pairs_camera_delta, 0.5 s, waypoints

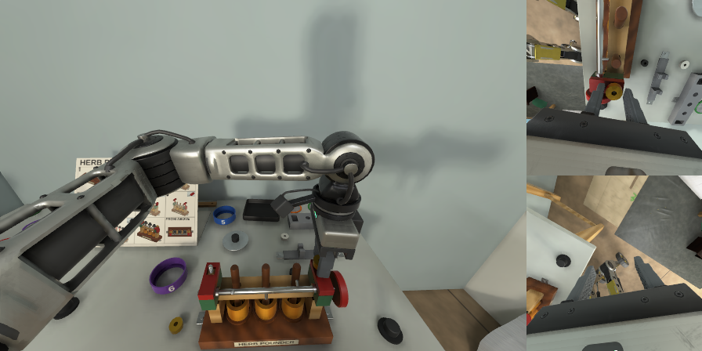R 419 256 220, 0 90 44, 73 30 -62, 69. L 111 161 335, 0 90 44, 12 -44 89, 34. Base. Camera 477, 0 -90 -44

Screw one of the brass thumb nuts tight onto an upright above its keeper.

R: position x=+0 y=+0 z=+0 | L: position x=+0 y=+0 z=+0 rotation rx=-0.1 ry=-55.8 rz=-27.2
